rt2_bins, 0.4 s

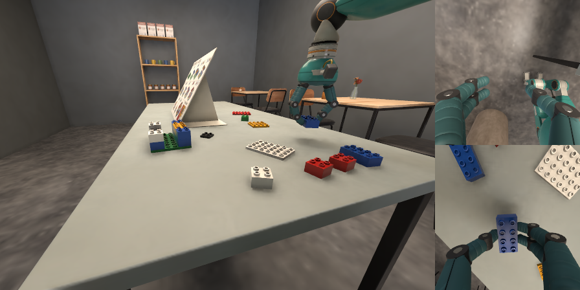R 474 -456 61, 0 -1 -100, 54 84 0, 25, tips 0 -21 144, 12 21 146, -12 21 146. L 330 391 195, 0 0 -100, 0 -100 0, 60, tips 0 39 145, 12 -38 147, -12 -38 147. Base. Camera 171 -39 150, 85 -39 -35, -42 -91 0

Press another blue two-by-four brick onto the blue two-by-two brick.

0 165 199 135 129 129 158 233 128 128 128 128 128 128 128 128 128 128 128 128 128 128 128 133 128 128 128 128 128 128 128 128 128 128 128 128
